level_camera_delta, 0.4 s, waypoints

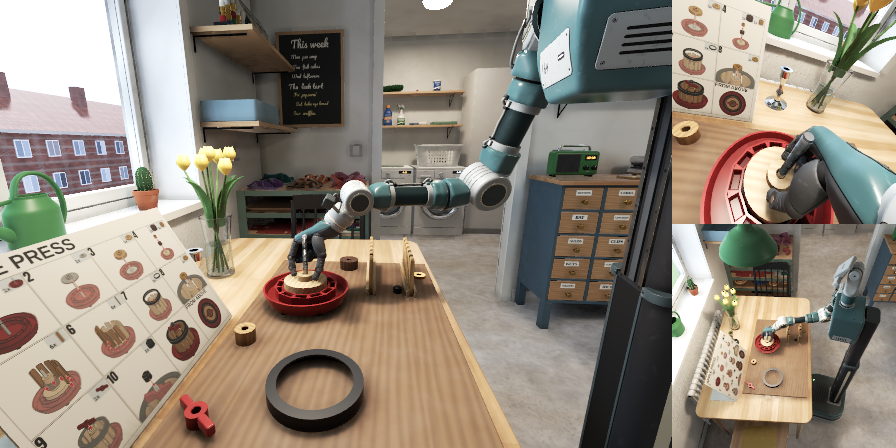R -80 303 730, -14 95 -28, -89 0 45, 29, tips 16 16 124, 16 76 125, 6 43 67, -10 41 59, -22 40 54. Base. Camera 1136, 0 24 97, 100 1 0

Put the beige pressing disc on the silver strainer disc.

R502484500500500501502t499501500i500501500m500500507r500500507l501499506 B499500500
